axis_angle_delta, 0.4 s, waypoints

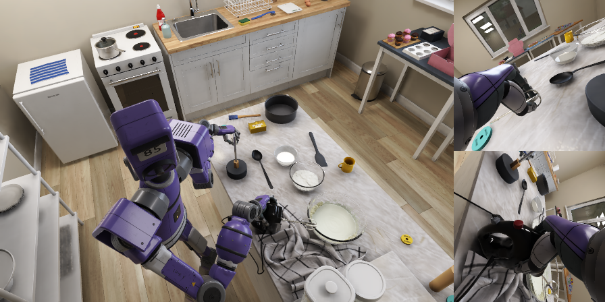R 369 170 143, 50 9 -86, -19 98 -1, 76, tips 21 2 125, 20 94 127, 2 92 125, -13 93 122. L 59 598 67, 34 12 -93, -68 -65 -34, 12, tips 15 -30 123, 22 -54 125, 4 -60 123, -13 -58 121. Base. Camera 494 -435 1209, -29 61 -73, 93 36 -7

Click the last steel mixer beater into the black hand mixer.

right position: -0.2 0.1 -0.3; rotation: 0.41 0.86 0.29 0.4; gripper: 6.2; thumb: 0.4 5.5 -1.4; index: 0.1 -2.3 0.1; middle: 0.0 -1.3 -0.1; ring: 0.1 -0.6 0.0
left position: 3.2 2.6 8.9; rotation: -0.83 0.07 0.56 1.6; gripper: 0.0; thumb: 0.1 -1.7 -0.5; index: -0.1 1.3 -0.5; middle: 0.0 0.0 0.0; ring: 0.1 0.3 -0.1
base: 0.0 0.0 0.0
